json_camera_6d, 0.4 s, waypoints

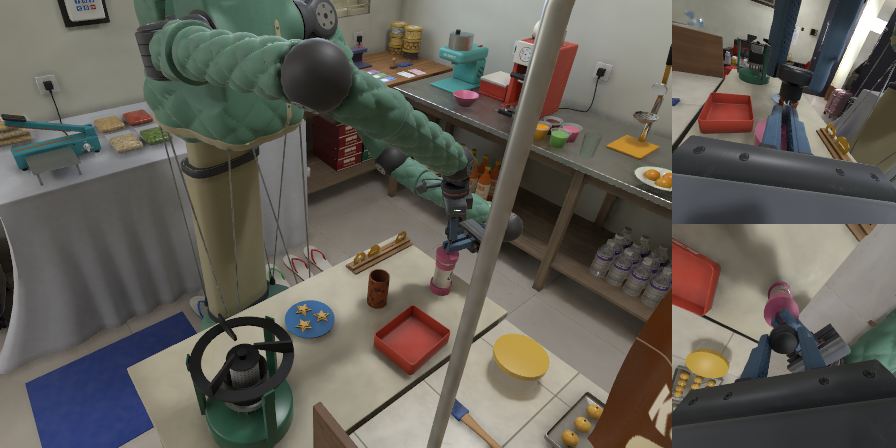R 316 17 1246, 10 80 60, 6 -60 79, 36. L 315 62 1279, -90 26 -34, -43 -54 73, 9. Camera 956, 2 -81 -59
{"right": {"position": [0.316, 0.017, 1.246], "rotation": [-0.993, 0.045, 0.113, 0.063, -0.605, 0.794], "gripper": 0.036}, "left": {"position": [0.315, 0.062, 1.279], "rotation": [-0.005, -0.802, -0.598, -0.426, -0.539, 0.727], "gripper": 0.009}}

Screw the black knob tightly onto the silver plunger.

{"right": {"position": [0.317, 0.020, 1.248], "rotation": [-0.995, 0.042, -0.088, -0.096, -0.588, 0.803], "gripper": 0.026}, "left": {"position": [0.315, 0.062, 1.279], "rotation": [-0.012, -0.801, -0.598, -0.425, -0.537, 0.728], "gripper": 0.000}}
